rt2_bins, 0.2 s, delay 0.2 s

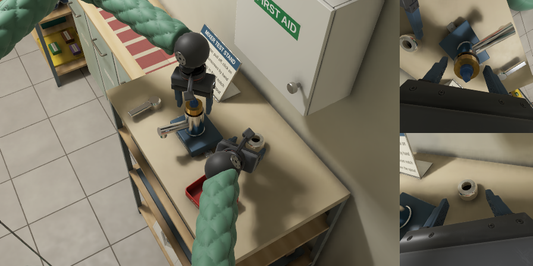R 884 131 61, 53 63 -56, 76 -65 0, 79. L 754 248 140, 0 0 -100, -85 52 0, 76. Base. Camera 605 -571 1090, 12 60 -79, 98 -21 -1

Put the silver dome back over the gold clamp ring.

0 128 128 128 128 128 128 73 128 128 128 128 128 128 172 128 128 128
